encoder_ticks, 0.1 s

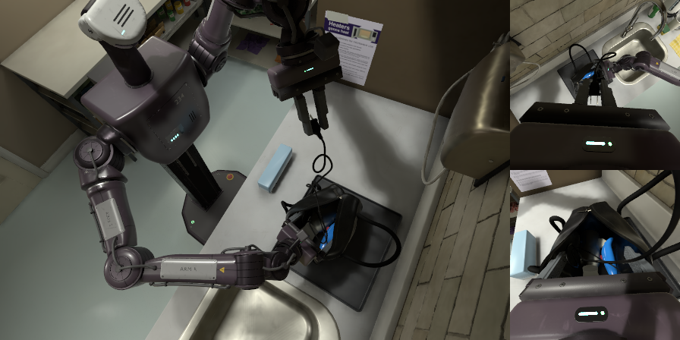R joints 77 34 -81 74 -44 26 -125, 623 4 1065, 13 83 -55, 99 -16 0, 110. L joints 155 16 -117 70 -72 48 -61, 554 59 1473, 46 -28 -84, -53 -85 -1, 20. Torso joints 802. Base. Camera 690 -219 1907, -36 29 -89, 79 60 -12
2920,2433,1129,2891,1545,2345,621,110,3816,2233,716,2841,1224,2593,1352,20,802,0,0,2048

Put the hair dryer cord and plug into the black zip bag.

2920,2433,1130,2893,1545,2345,622,110,3791,2239,715,2869,1231,2586,1361,9,801,0,0,2048
